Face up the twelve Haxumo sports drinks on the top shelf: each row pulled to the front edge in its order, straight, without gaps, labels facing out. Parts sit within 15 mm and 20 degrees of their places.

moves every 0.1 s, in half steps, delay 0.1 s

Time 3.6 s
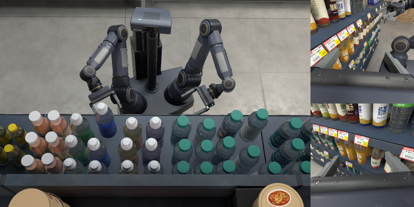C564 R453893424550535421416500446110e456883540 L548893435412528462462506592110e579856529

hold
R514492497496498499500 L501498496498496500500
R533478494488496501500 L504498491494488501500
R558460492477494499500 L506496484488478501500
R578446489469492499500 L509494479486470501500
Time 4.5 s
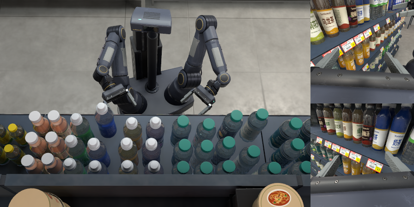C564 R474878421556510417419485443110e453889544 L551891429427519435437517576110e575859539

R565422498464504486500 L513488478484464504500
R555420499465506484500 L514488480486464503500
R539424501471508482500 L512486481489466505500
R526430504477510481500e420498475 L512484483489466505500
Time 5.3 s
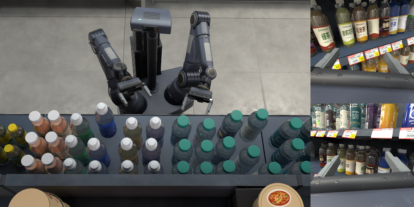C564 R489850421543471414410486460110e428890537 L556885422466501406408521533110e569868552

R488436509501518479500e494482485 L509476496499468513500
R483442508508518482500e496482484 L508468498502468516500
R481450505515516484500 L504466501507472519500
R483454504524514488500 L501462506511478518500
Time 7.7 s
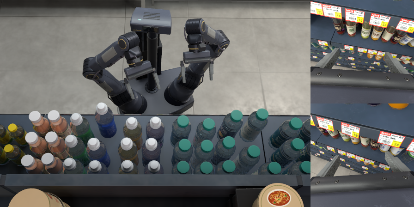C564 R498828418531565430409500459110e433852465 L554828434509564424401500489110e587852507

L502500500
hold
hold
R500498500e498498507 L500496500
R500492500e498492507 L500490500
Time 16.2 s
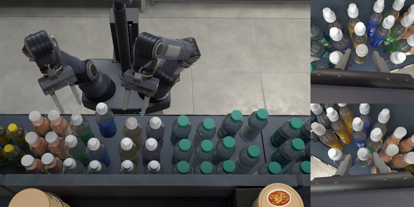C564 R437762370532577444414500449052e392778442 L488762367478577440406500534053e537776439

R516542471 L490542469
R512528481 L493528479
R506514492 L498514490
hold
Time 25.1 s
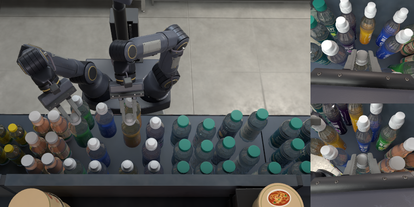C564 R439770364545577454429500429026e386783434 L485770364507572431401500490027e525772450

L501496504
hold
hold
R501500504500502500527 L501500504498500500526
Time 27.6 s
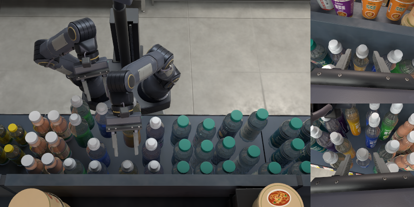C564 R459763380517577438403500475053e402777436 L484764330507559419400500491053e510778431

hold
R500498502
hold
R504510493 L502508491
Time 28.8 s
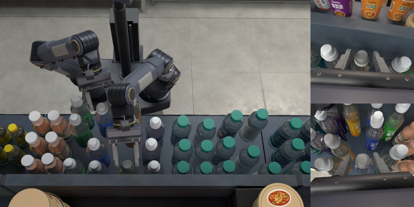C564 R460770374517577438404500473053e399778435 L484770322507559419400500491053e510780427

R500500502500500500460 L502498501500500500460
R500498502500500500460 L501500504500500500460
hold
R501498504500500500460 L501498504500500500460
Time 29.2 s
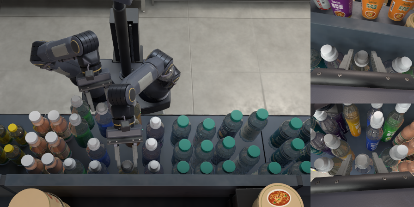C564 R460770373517577438404500473041e399778435 L485770322507559419400500491035e510780427

R501500504500500500467
hold
hold
R500496502 L501494504500504500500
R501490504 L501488504500510500500
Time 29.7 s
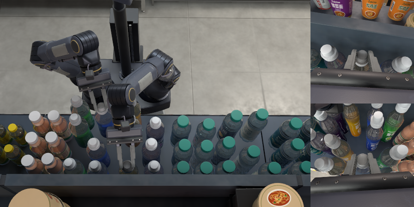C564 R460770373517577438404500473026e399778435 L485770322507559419400500491027e510780426

R501488504 L502486508498520500500e533496502
R500486508498498500500 L500484516498530500500e555490513
R501488512 L500488527498536500500e564486519
R499492515498498500500 L499492531498538500500e563490520
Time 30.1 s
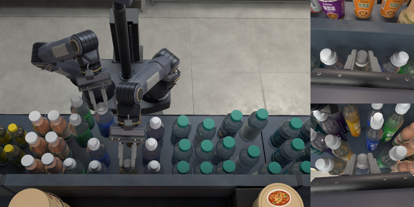C564 R460769373518577439404500472026e400778435 L484768323494559419400500507027e516779427

R498494515 L500494535498538500500e564496517
R497494513500496500500 L498492535500538500500e557500515
R498494515 L499494539500538500500e556500511
R498496515 L497496540500538500500e552504510
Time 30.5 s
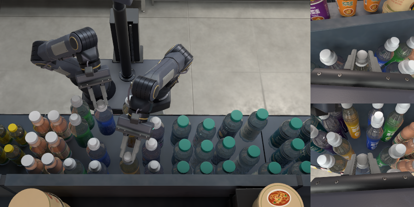C564 R460768376519577439405500470026e400778436 L484768329473559424406500534027e529778431

R496496516498498500500 L500496541500538502500e547506507
R496496516 L500494541500538502500e542508504
R496496516 L500496541500538500500e537510501
R498496515500498498500 L497496540498538500500e534512496
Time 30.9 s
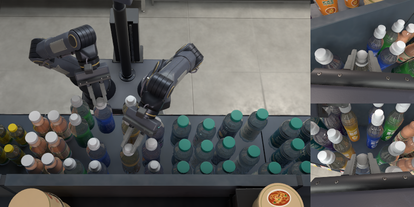C564 R459768378519577439405499469026e398778438 L484768337454559434418500557027e539778433

R498496515 L499496537498538500500e530514488
R497496513500496500500 L498496535500538500500e527518477
R497498513 L499498531500538500500e525522467
R497500511 L498502527500538502500e521524460
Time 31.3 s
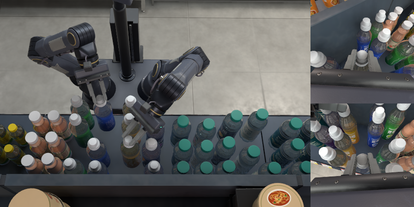C564 R459768380521577440406500467026e397778440 L484768344438559449437500577027e545781431

R498504509 L499504521500534500500e514526464
R498506509500498500500 L499506515500528500500e508522467
R498506507 L500506508500518500500e505516478
Le506508490
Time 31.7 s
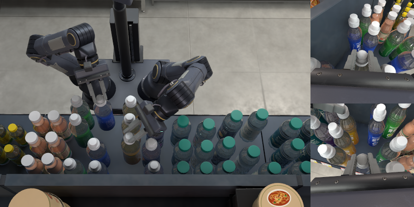C564 R459770381521577440406500467026e395777442 L484769347428559464455500589027e549785424

hold
hold
hold
L499496504499500502500
hold
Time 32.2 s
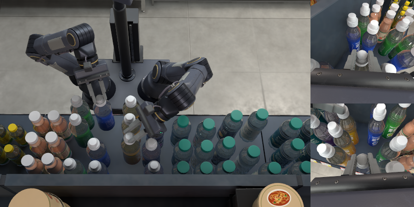C564 R459770381521577440406500466026e395778442 L484770347427559465456500590027e549786423

R499498506
hold
hold
hold
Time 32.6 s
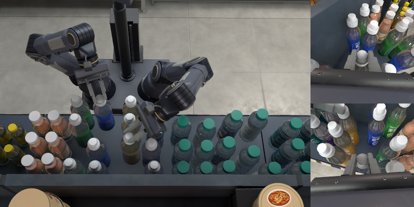C564 R459770381521577440406500466026e395777443 L484770347427558465456500590027e550786423

R499500502500500500526 L500498502500500500526
hold
hold
hold
R500500502
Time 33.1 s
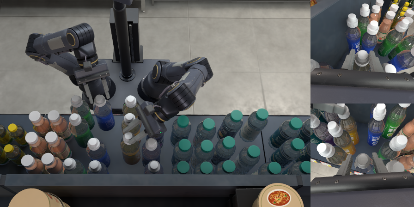C564 R459770381521577440406500466052e394777443 L484770347427558465456500590041e549786423

hold
R499496502 L501496504
R495478497498498499500 L504478507500502498500
R493460487495498497500 L511460512e468504469
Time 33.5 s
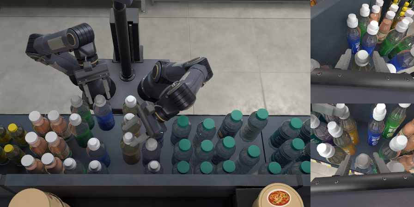C564 R458770381521577440406500466052e395777443 L484769347427558465456500590053e549786423

R483460465493496496500 L523460517501502496500e468506469
R471472441493496496500 L536472522503504495500e478506479
R460484421491496496500 L544484528503504495500e499502494
R459494415491496498500 L547494532503504495500e516504504
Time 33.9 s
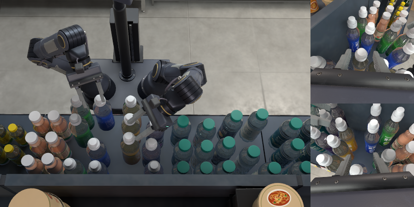C564 R454763372525574437407501464052e396778438 L490762350428561467459500591053e544787418

R458498414491496498500 L552500535503504495500e525506508
R458500414491496496500 L552502535501506496500e527504508
R455500410491496496500 L552502535501506494500e525504510
R456500412491496496500 L549502533502504493500e521502509
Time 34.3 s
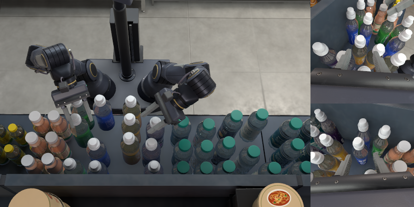C564 R445763353529569434408500461052e395781432 L500762357428563470462500592053e549788420

R458500412491496496500 L549502533503504495500e520504507
R459502415491496496500 L547502534503504495500
R466502430491496496500 L540502529501504496500
R476502452 L528500522
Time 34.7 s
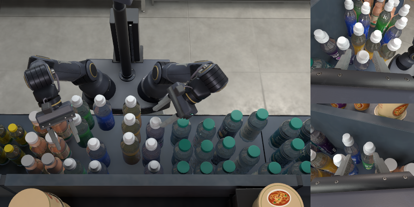C564 R437763335533565431409501458052e396785423 L510763363430566473464500593053e553788422

R486500479496500499500 L514500513
hold
R499498502
hold
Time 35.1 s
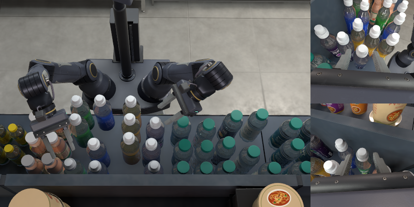C564 R434764331534563430410500457052e396786420 L513763364430567474465500594053e555788424

hold
L500500502500502500500
R504508493 L489510499
R513522476 L471528493502502500500
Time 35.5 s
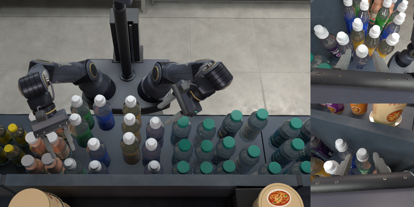C564 R435764330533562429410500457052e397786419 L513763364430567474466500594053e555788424

R517530467 L463536491e530518497
R515528469 L467532492e525520492
R508516484 L481518497
R503506495500500502500 L490506500
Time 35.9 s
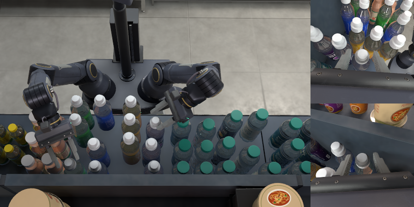C564 R438770324534563430410500457052e397788416 L506770362430567475466499594053e560791423

hold
R499498504500500500500
R499498502500500500460 L500500502500500500460
R499498502500500500460 L499500504500500500460
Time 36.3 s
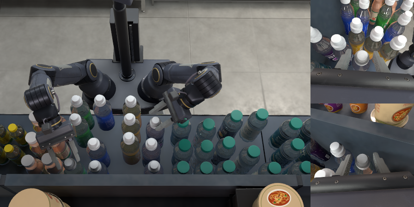C564 R438770324533563430410500457052e398789415 L506770362430567475466500594053e560792423

R499500502500500500460 L499498504500500500460
R499500504
R499498504500500500460
R499498504500500500467 L500500502500500500461
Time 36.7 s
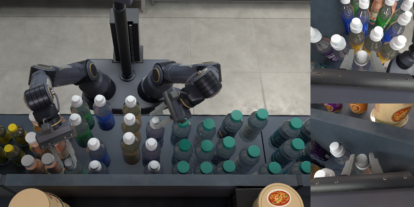C564 R438770324533563430410500457028e398789415 L505770362430567475466499594032e560792423

hold
hold
R499494502 L499496502500496500500
R499490504500502500500 L500490502498488500500
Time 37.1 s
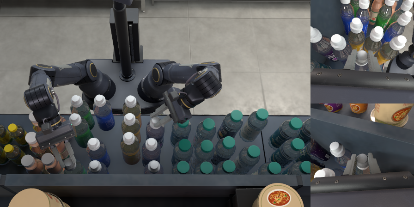C564 R438770324533563430410500457027e398789415 L506770362430567475466499594027e560792423

R499486506500504498500 L499486504498478500500
R501484512498504499500 L500486510498470500500
R499486515498506499500 L499488513500464500500e516488541
R499492513498506500500 L501492512500462500500e514490542
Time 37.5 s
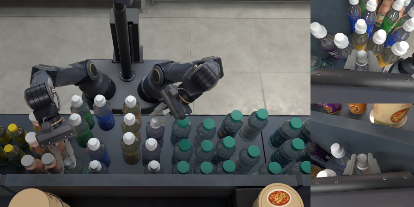C564 R438768324532563429409500459027e399788415 L506769362435567464451500587027e562790428

R499494511500506500500 L500492510498462500500e510486547
R499494513498506500500 L503496512498460500500e504484550
R498494517498506499500 L501494514500462500500e500486541
R497496519498506499500 L500496516500462500500e495486536
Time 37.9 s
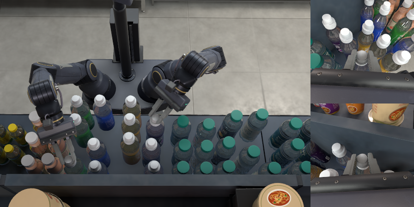C564 R438768326528563428407500464027e399787417 L506768363448567447428500570027e564787438

R498496517500504500500 L499496515500462500500
R500496516500504500500 L499496515498462500500
R500496518500506500500 L502496516498462500500e473474556
R498496519 L500496518498462500500e465472558
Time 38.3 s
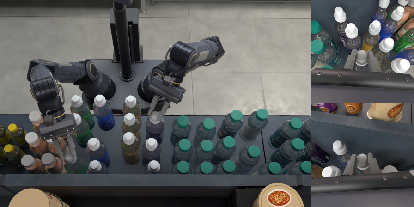C564 R438768329526563427406500467027e397786420 L506768365464567435413500549027e562783447

R499496521498506500500 L500496518500460500500
R499496521498506500500 L500496518500462500500
R498496519500506500500 L503496520500462500500
R498496519500506500500 L505496519498462500500e442478549
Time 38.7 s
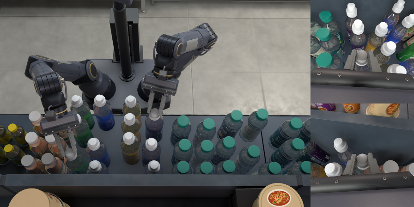C564 R438768332522563426404500471027e395785423 L506768368483567428403499523027e554778458

R501496520500506498500 L501496520498462499500e437478546
R499496521498506499500 L501498520500462498500e431480540
R499496521500506500500 L501498520500460500500
R499496521500506500500 L501496520500462500500
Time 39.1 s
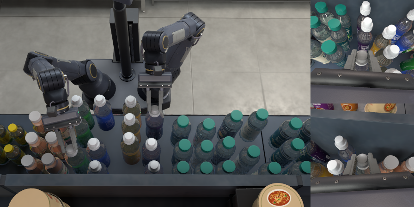C564 R438768335520563425403500475027e393784426 L507768371503567426400500496027e542774467

R501496520500504500500 L501496520498462500500
R501496520498504500500 L503496520500462498500
R501494520498506500500 L501496520500462498500
R501496520500506500500 L502496518500462498500
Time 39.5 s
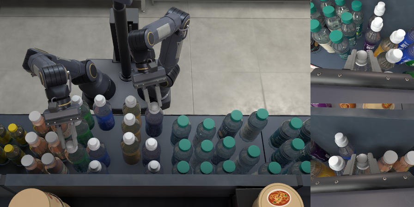C564 R438768338517563424402500479027e393783429 L507768374523567430405500469027e528772472

R501496520500506500500 L502496518498460500500
R501496520500506500500 L502496518498460500500
R500494518498506499500 L500496518498462500500
R502494516498506499500 L502496518500462498500
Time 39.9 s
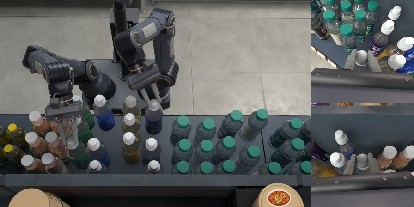C564 R438768342513563424401500483027e392782432 L507768377541567439417500444027e513772472

R502496516 L504496517500462498500
R502496516500504500500 L502496516500460500500
R500496516500506500500 L502496516498460500500
R501496514500506500500 L501496514498462499500
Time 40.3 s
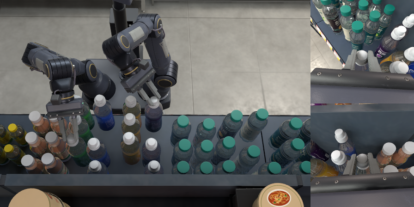C564 R438768344511563423401500486027e392781435 L507768380556567452435500424027e500774468

R503496514498506500500 L503498514500462498500
R501498512498506500500 L501502512500462500500
R500502510 L502506510500466500500
R502508508500504500500 L502506508498472499500
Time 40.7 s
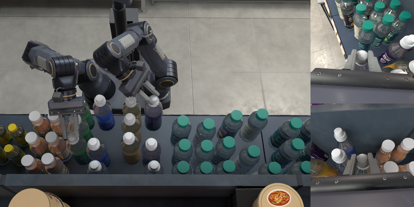C564 R438768346507563423400500491027e392780436 L507769382567567469458500409027e491777459

R501506506 L502504508500484498500
L501502506500492500500
hold
hold
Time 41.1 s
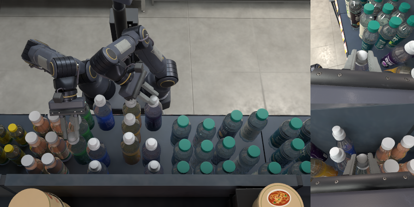C564 R438770346507563423400500492027e392780437 L507770383571567476468499405027e487779455

R503496503
R503498503500500500526 L503500503500500500526
hold
hold
hold
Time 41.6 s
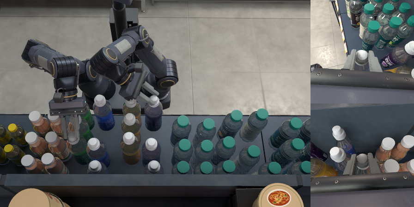C564 R438770346507563423400500492027e392780437 L507770383571567476468499405037e487779455

hold
hold
R504488501 L502488500500506500500e492504492
R511468503500502502500 L502470491502514500500e484510477
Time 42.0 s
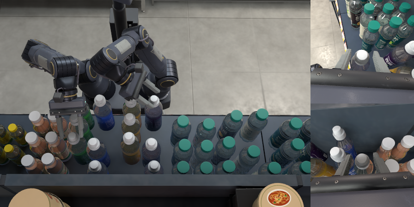C564 R438770346507563423400500492053e392780437 L507770382570567476468500405053e487779455

R517458504502504501500 L502460483502522500500e491506473
R521464503502504501500 L501464477500530498500e514494488
R519478503504506501500 L502474473498538499500e534484512
R520488507 L501488469500540500500e543482522
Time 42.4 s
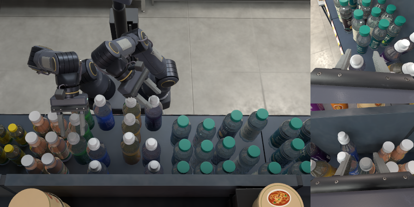C564 R441763346504564424400500494053e398780431 L507763378566566465452501412053e486779451

R522496505502506500500 L500496467500540500500e546480526
R521498503502506500500 L497500464498540499500e549480525
R521500503504506501500 L497500464498540499500e555482523
R522500505504506501500 L498500466498538499500e560484516
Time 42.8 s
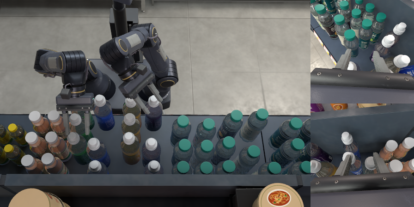C564 R445762347501566425400500498053e404780427 L506762371554566447429501429053e496775456

R522500505504506499500 L498500467498538500500e562486509
R520500505504504499500 L498500466498540500500e559488506
R520500505504504501500 L498498466498538500500e552490504
R519500503502506501500 L496498468498538499500e546494503
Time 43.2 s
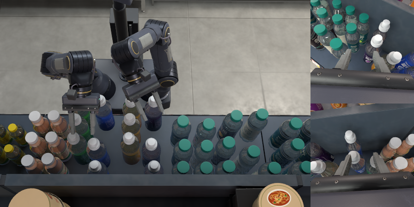C564 R449762347499569427400500502053e410780425 L506763363537565434413500451053e508772458

R520500505502506500500 L498500466498540499500
R520500505504504499500 L498500466498540500500
R520500505504504499500 L498500466498538500500
R519500503504506501500 L496500466498540500500
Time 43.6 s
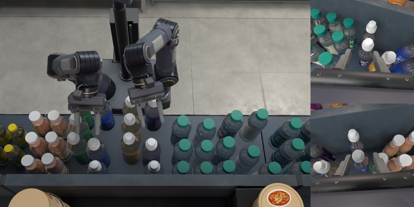C564 R453763348497571429400500505053e416781423 L505763355518564426403501477053e517771458

R517498504 L497502472498534500500
R514498505502504500500 L497502480498528500500
R507498504 L497502488498516500500
hold
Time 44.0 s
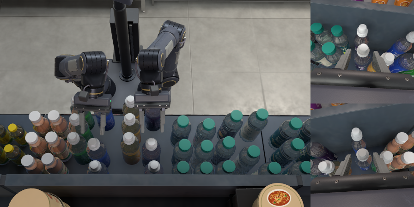C564 R456763348494572431400500508053e423781422 L505764349502564423400501499053e523772456

L499500502500502500500
hold
L501498504
hold
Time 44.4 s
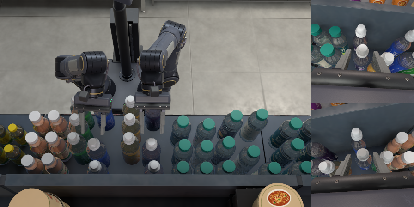C564 R456763348494572431400500508053e423781422 L504764349500564423400501500053e524772455

R499510494 L498506492
R498528476 L497522472498498500500
R496536466 L497530462
R497532470 L498526466
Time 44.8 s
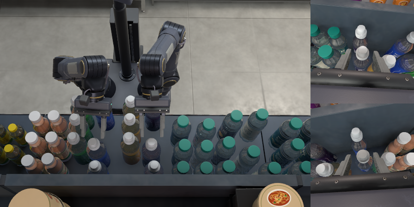C564 R456766344494572431400500508053e421782421 L504767345501563422400500499053e523772454

R498518484 L500516482
L501506496
hold
R499498504
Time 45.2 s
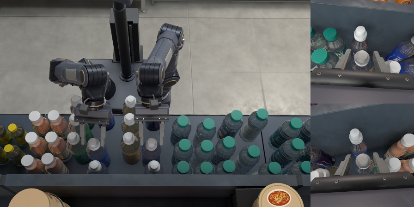C564 R456770341494572431400500508053e418783419 L504770341501563422400500499053e521772452

R499500502500500502460 L499498502500500500460
R499500502500500502460 L499498502500500500460
R500498502500500500460 L500498502500500500460
R501498504500500500460 L501498504500500500460
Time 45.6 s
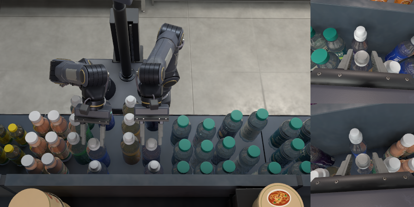C564 R456770341494572431400499508041e418783419 L504770341501563422400500499038e521772452

R501498504500500500466 L499498504500500500470
hold
R499496504500504500500 L501496504500502500500
R499490506500510500500 L500490508500506500500
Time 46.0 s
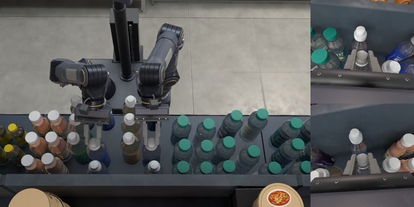C564 R456770341494572431400500509027e419783419 L504770341501563422400500500027e521772452

R501486522500520500500 L501486522499514502500
R501486545498528500500 L503484545499520502500e558500525
R504488567498534500500 L504488567498524500500
R504490582500536500500 L504488582500526500500
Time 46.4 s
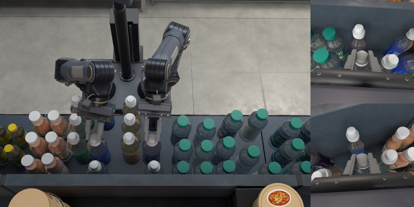C564 R456769346483572433403499524027e423782420 L504768346492563423400500510027e527772455

R507494579500534500500e522486532 L503494578500524500500
R504500565500530500500e520480547 L503498563500520500500
R503502553500528500500e526480555 L502502551500518500500
R499504539500524500500e527484549 L501504537498516500500
